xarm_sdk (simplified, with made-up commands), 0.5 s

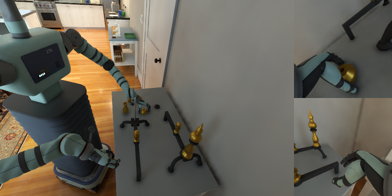R 494 -199 950, 32 55 -77, 86 -50 0, 44, tips 13 11 105, 18 67 106, 3 68 106. L 500 290 773, 13 -15 -98, -87 -48 -4, 73, tips 13 4 105, 18 -81 106, 3 -82 106. Base. Camera 678 -449 1552, -17 75 -64, 96 27 6
right.set_servo_cartesian([493.7, -199.4, 949.6, -179.9, -39.8, 59.7])
right.set_gripper_position(463)
right.move_thumb(12.6, 11.1, 104.5)
right.move_index(17.7, 67.3, 105.6)
right.move_middle(3.2, 67.9, 105.5)
left.set_servo_cartesian([500.0, 290.3, 772.9, -177.6, -11.0, -61.4])
left.set_gripper_position(766)
left.move_thumb(12.6, 3.6, 104.8)
left.move_index(17.8, -81.4, 105.6)
left.move_middle(3.4, -81.9, 105.6)
base.move(0.0, 0.0, 0.0)

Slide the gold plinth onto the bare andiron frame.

right.set_servo_cartesian([494.0, -199.4, 949.5, -179.8, -39.9, 59.7])
right.set_gripper_position(465)
right.move_thumb(12.8, 11.1, 104.6)
right.move_index(17.6, 67.4, 105.5)
left.set_servo_cartesian([500.0, 290.2, 772.6, -177.5, -11.0, -61.4])
left.set_gripper_position(372)
left.move_thumb(14.4, -34.4, 101.0)
left.move_index(17.5, -54.2, 104.1)
left.move_middle(3.4, -66.1, 104.3)
base.move(0.0, -0.1, 0.0)
